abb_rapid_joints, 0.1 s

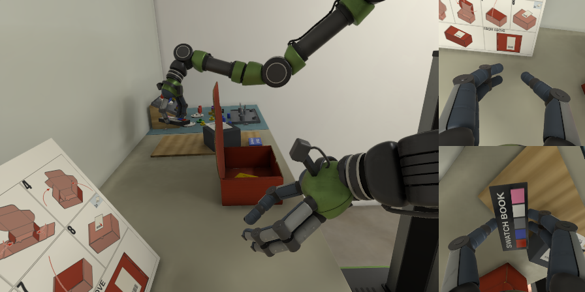R joints 12 43 64 35 -85 114, 752 -300 134, 9 -6 -99, -56 -83 0, 46, tips 0 -31 145, 12 32 147, -12 33 146. L joints 46 -5 118 68 -100 43, 505 392 143, 85 0 -53, 0 -100 0, 30, tips 0 24 145, 12 -23 146, -12 -23 146. Torso joints 619. Base. Camera 536 726 399, 4 -93 -35, -100 -2 -6
T_ROB_R: MoveAbsJ [11.6,43.0,64.2,34.6,-84.9,114.3], vmax, fine, tool0;
T_ROB_R: g_MoveTo 46.2;
T_ROB_R: Set_thumb [0.0,-31.0,144.7];
T_ROB_R: Set_index [11.5,32.1,146.6];
T_ROB_R: Set_middle [-11.5,32.6,146.0];
T_ROB_L: MoveAbsJ [46.0,-4.9,118.0,67.9,-99.7,43.1], vmax, fine, tool0;
T_ROB_L: g_MoveTo 29.8;
T_ROB_L: Set_thumb [0.0,24.1,145.1];
T_ROB_L: Set_index [11.5,-22.7,146.3];
T_ROB_L: Set_middle [-11.5,-23.0,146.5];
Set_torso [618.6];
Set_base [0.0,0.0,0.0];

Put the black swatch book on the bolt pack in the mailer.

T_ROB_R: MoveAbsJ [11.8,33.4,84.7,34.1,-93.9,119.3], vmax, fine, tool0;
T_ROB_R: g_MoveTo 31.5;
T_ROB_R: Set_thumb [0.0,-12.0,138.7];
T_ROB_R: Set_index [11.5,13.9,142.7];
T_ROB_R: Set_middle [-11.5,18.7,143.3];
T_ROB_L: Set_thumb [0.0,23.3,145.5];
T_ROB_L: Set_index [11.5,-23.0,145.9];
T_ROB_L: Set_middle [-11.5,-23.1,146.4];
